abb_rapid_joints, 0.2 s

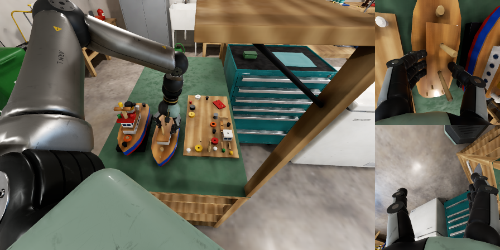R joints 1 130 10 126 -70 38 46, 379 -396 1134, 0 1 -100, 0 100 1, 126, tips 0 -75 145, 23 74 147, 0 74 147, -23 74 147. L joints 123 48 -140 107 -73 18 77, 448 373 941, -19 12 -97, -44 88 19, 42, tips 0 31 144, 23 -29 147, 0 -29 146, -23 -29 146. Torso joints 741. Base. Head 33 48. Camera 120 42 1465, 56 36 -75, 54 -84 0
T_ROB_R: MoveAbsJ [0.8,130.4,9.6,125.9,-69.9,37.6,46.1], vmax, fine, tool0;
T_ROB_R: g_MoveTo 126.1;
T_ROB_R: Set_thumb [0.0,-75.3,145.1];
T_ROB_R: Set_index [23.0,73.6,146.7];
T_ROB_R: Set_middle [0.0,73.6,146.7];
T_ROB_R: Set_ring [-23.0,73.6,146.7];
T_ROB_L: MoveAbsJ [123.0,48.1,-140.2,107.5,-73.2,17.9,77.4], vmax, fine, tool0;
T_ROB_L: g_MoveTo 41.7;
T_ROB_L: Set_thumb [0.0,30.6,144.1];
T_ROB_L: Set_index [23.0,-28.9,146.6];
T_ROB_L: Set_middle [0.0,-28.9,146.0];
T_ROB_L: Set_ring [-23.0,-29.0,146.1];
Set_torso [740.7];
Set_base [0.0,0.0,0.0];
Set_head [32.8,48.2];

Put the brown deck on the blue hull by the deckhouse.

T_ROB_L: MoveAbsJ [122.8,48.0,-140.1,107.4,-73.2,17.9,77.5], vmax, fine, tool0;
T_ROB_L: g_MoveTo 27.6;
T_ROB_L: Set_thumb [0.0,31.6,144.1];
T_ROB_L: Set_index [23.0,-27.9,146.6];
T_ROB_L: Set_middle [0.0,-27.9,146.0];
T_ROB_L: Set_ring [-23.0,-28.0,146.1];
